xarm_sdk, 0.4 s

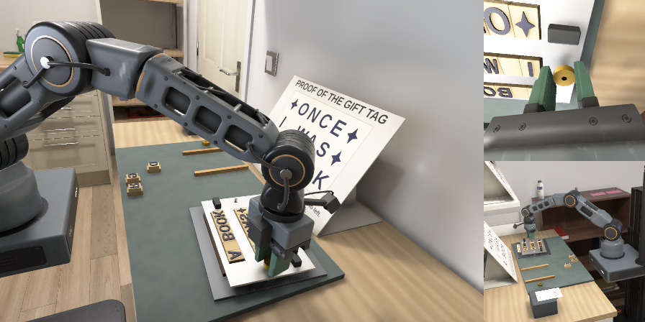R 519 -350 58, 0 0 -100, 20 -98 0, 27. Base. Camera 303 -653 421, 38 81 -45, 92 -39 8
arm.set_servo_cartesian([518.7, -350.4, 57.9, -179.9, 0.2, 11.8])
arm.set_gripper_position(242)
base.move(0.0, 0.0, 0.0)

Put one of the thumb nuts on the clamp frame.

arm.set_servo_cartesian([519.7, -350.9, 54.7, -180.0, 0.3, -42.8])
arm.set_gripper_position(123)
base.move(0.2, 0.1, 0.0)
